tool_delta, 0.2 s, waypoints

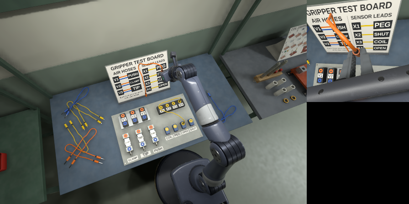R 77 711 475, -36 78 51, 82 0 58, 12. Base. Camera 1086, 3 92 39, 100 -3 0

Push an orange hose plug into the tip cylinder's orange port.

R505468485500500500488 B500500500
